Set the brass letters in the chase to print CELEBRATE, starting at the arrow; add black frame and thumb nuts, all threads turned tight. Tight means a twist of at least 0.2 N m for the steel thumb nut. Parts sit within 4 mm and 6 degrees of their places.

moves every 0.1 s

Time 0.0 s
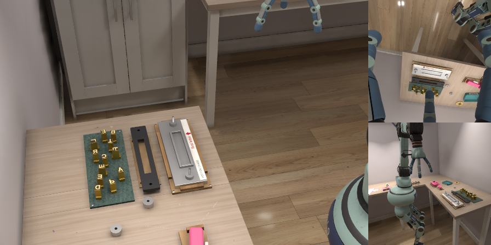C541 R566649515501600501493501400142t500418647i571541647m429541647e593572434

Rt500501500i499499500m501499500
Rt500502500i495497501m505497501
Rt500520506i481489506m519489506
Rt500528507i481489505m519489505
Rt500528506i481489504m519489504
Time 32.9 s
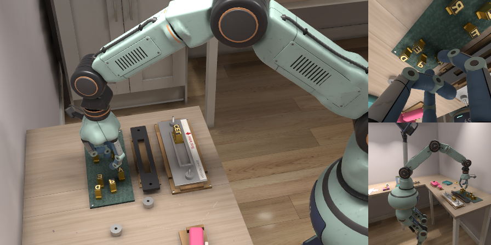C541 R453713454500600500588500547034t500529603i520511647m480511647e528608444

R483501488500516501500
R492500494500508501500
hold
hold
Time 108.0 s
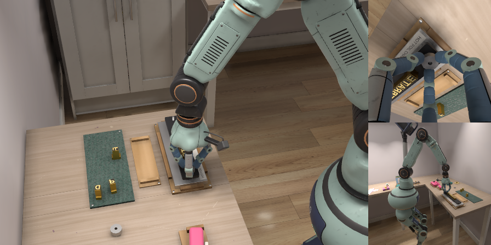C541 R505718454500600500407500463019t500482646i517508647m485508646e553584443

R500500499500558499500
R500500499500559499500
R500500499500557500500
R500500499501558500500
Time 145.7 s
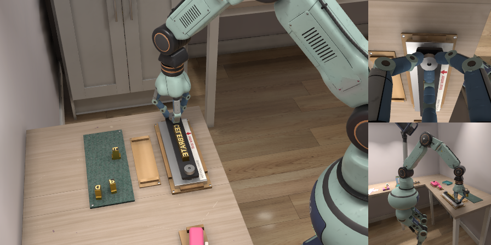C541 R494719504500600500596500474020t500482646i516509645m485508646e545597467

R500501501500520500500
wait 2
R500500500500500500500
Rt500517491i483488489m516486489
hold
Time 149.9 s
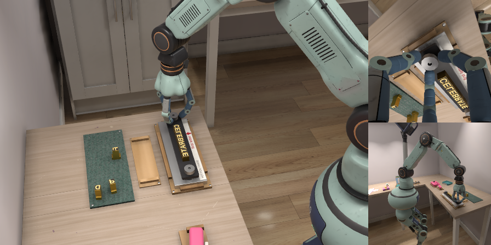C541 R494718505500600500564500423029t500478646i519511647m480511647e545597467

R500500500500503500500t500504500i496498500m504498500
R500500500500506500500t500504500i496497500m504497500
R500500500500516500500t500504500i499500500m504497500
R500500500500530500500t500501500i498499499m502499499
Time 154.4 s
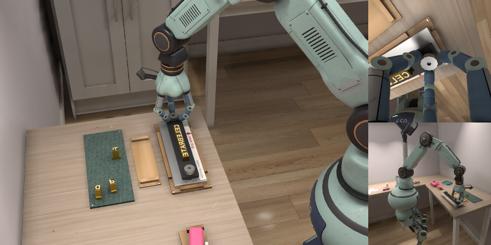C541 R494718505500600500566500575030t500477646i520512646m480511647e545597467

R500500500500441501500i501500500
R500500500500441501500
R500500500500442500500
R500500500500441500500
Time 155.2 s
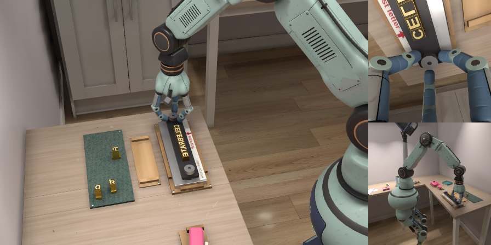C541 R494718505500600500419500558031t500477646i521512647m480512647e545597467

R500500500500442500500
R500500500500442500500
R500500500500441500500
R500500500500442500500
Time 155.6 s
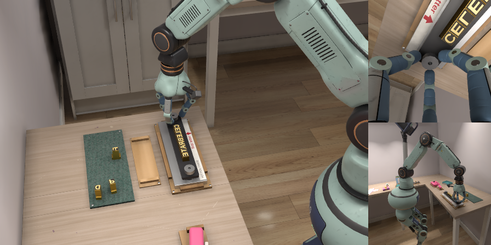C541 R494718505500600500407500463031t500477646i521512647m480512647e545597467

R500500500500442500500
R500500500500441500500
R500500500500442501500
R500500500500442501500
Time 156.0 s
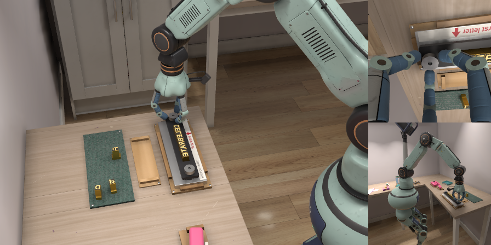C541 R494718505500600500460500408031t500477646i521512647m480512647e545597467

R500500500500441500500
R500500500500443500500
R500500500500453500500
R500500500500465500500
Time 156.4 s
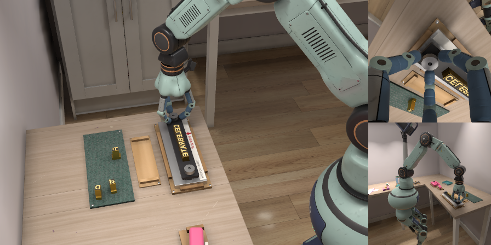C541 R494718505500600500543500410031t500477646i521512647m480512647e545597467

R500500500500480500500
hold
hold
Rt500504500i496498500m505497500
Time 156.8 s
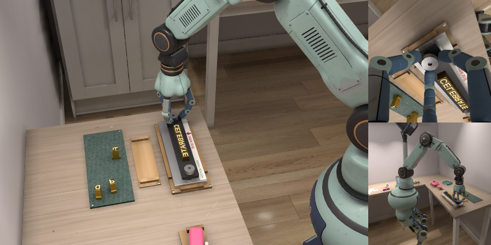C541 R494718505500600500564500424031t500477646i521512647m480512647e545597467

R500500500500502500500
R500500500500503500500t500504500i496498500
R500500500500506500500t500504500i496497500m500500499
R500500500500516500500t500504500i496497500m500500499
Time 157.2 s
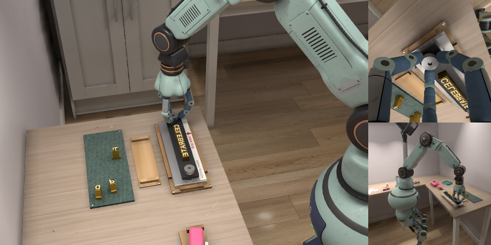C541 R494718505500600500560500420024t500481647i517510647m482510647e545597467

R500500500500529500500t500502499i496498498m505497498
R501500500500543500500t500507496i490495494m512493495
R500500499500553500500t500510495i485494492m515491493
R500500499500557500500t500511495i484495492m516490492
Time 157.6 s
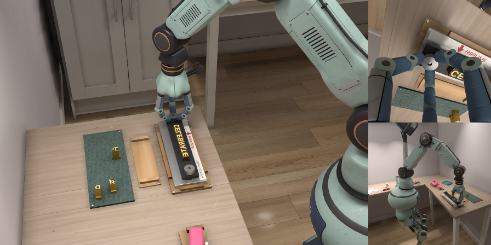C541 R494718505500600500514500401021t500482646i517507646m484510646e545597467

R500500500500558499500t500512494i482495491m517489490
R499500500500558499500t500514493i480494489m519488489
R499500500500558500500t500515492i478493488m521486487
R499500500500557500500
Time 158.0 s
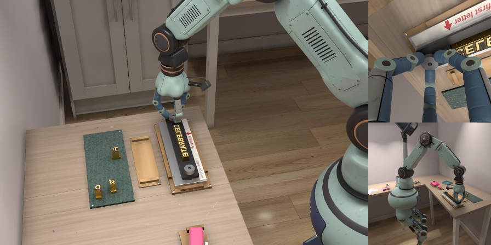C541 R494718504500600500433500426019t500483646i516506646m485510646e545597467

R499500500500558500500
R499500500500559500500i477494488
R499500500500559500500
R499500501500558500500
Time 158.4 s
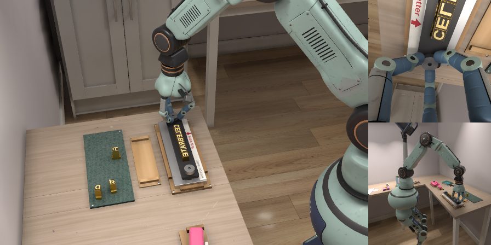C541 R494719504500600500401500517019t500483645i516506646m484509646e545597467

R500500501500557500500
R500500501500558500500
R500500501499559500500i477495488m520485487
R500500501499558500500
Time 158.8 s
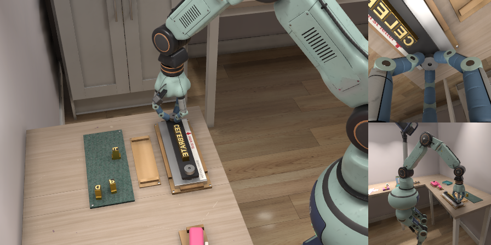C541 R494719504500600500441500580019t500483645i516506646m484509646e545597467

R500500501500559500500
R500500501500558499500
R501500501500559499500
R501500501500558500500
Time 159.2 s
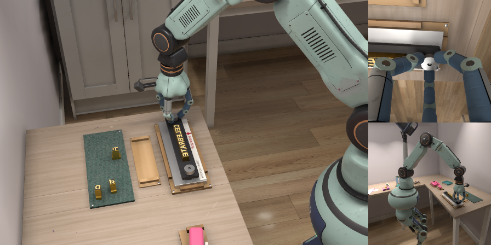C541 R494719504500600500536500593019t500482646i516507646m484509646e545597467

R501500500500558500500i477496488
R501500500500559500500
R501500500500559500500
R501500500500558500500
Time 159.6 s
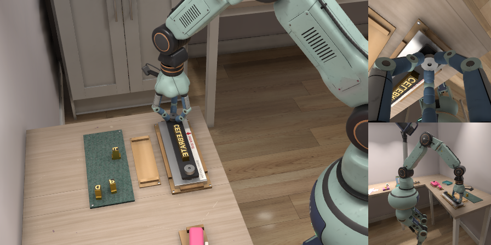C541 R494719505500600500595500532019t500483646i515508646m483508646e545597467

R501500499500557499500
R501500499500547499500
R501500499500535500500
R500500499500520500500
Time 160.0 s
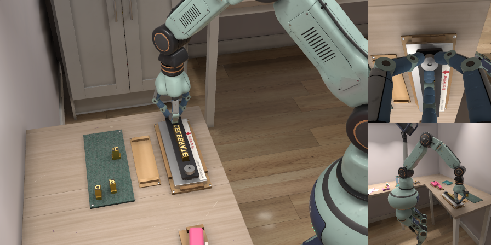C541 R494719505500600500592500462019t500483645i515508646m483508646e545597467

R500500499
hold
Rm522487486
Rt500511495i484494492m517490490
R500500499500498500500t500504499i494499498m506496498
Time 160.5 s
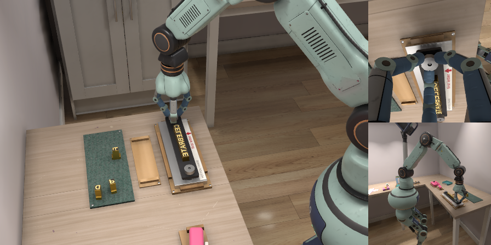C541 R494719505500600500590500456019t500483645i515508646m483509646e545597467

R500500499500495500500t500499500i501501500m499500500
R500500499500484500500t500497500i503502500m497501500
R500500499500471500500t500497500m497502500
R500500499500459500500
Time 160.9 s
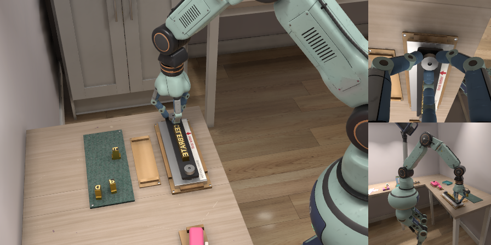C541 R494719504500600500599500488026t500479646i518510646m480510647e545597467

R500500500500451500500m499501500
R500500500500448501500
R500500500500446501500
R500500500500447500500t500499500i501501500m499501500
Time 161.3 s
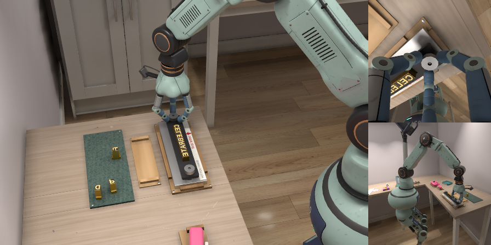C541 R494719504500600500578500563027t500479646i518510646m480510647e545597467

R500500500500446500500t500498500i502502500
R500500500500447500500
R500500500500447500500m500501500
R500500500500446501500i501501501
